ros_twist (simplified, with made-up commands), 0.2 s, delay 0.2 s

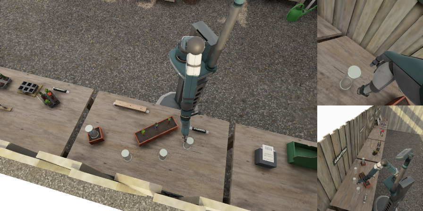R 329 493 186, -8 15 -99, 67 74 6, 51, tips 15 2 125, 15 91 125, 6 44 74. Base. Camera 703 731 1376, -24 -39 -89, -88 48 2

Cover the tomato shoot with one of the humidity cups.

twist: {linear: {x: -0.024, y: 0.060, z: -0.037}, angular: {x: -0.22, y: -0.13, z: 0.37}}
gripper: {position: 0.051}
thumb: {thumb_x: 0.000, thumb_y: 0.000, thumb_z: 0.000}
index: {index_x: 0.000, index_y: 0.000, index_z: 0.000}
middle: {middle_x: 0.000, middle_y: 0.000, middle_z: 0.000}
cmd_vel: {linear: {x: 0.000, y: 0.000}, angular: {z: 0.00}}
